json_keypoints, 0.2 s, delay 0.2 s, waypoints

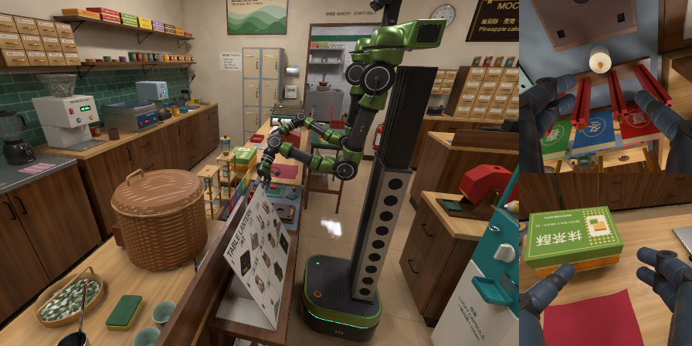R 572 -337 1138, 82 -24 -53, -20 -97 14, 65, tips 0 -42 145, 12 41 146, -12 41 146. L 519 227 1027, 13 3 -99, 32 95 7, 62, tips 0 40 145, 12 -39 146, -12 -39 146. Base. Camera 298 1261 1611, 20 -88 -42, -97 -22 1
{"right": {"points": [474.0, -308.4, 1201.6, 580.2, -295.8, 1132.4, 563.5, -378.7, 1144.4], "thumb": [0.0, -41.6, 145.1], "index": [11.5, 41.0, 146.4], "middle": [-11.5, 41.0, 146.4]}, "left": {"points": [503.1, 223.5, 1145.7, 532.1, 265.9, 1029.7, 505.9, 188.1, 1023.9], "thumb": [0.0, 40.4, 145.4], "index": [11.5, -38.9, 146.5], "middle": [-11.5, -39.0, 146.5]}, "base": [0.0, 0.0, 0.000]}

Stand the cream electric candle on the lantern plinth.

{"right": {"points": [473.5, -308.3, 1201.7, 579.9, -295.5, 1132.6, 563.1, -378.8, 1144.7], "thumb": [0.0, -42.6, 145.5], "index": [11.5, 41.7, 146.5], "middle": [-11.5, 41.7, 146.5]}, "left": {"points": [519.6, 227.1, 1126.8, 529.8, 266.7, 1006.8, 508.2, 187.4, 1006.9], "thumb": [0.0, 40.1, 145.4], "index": [11.5, -39.2, 146.5], "middle": [-11.5, -39.2, 146.5]}, "base": [0.0, 0.1, 0.000]}
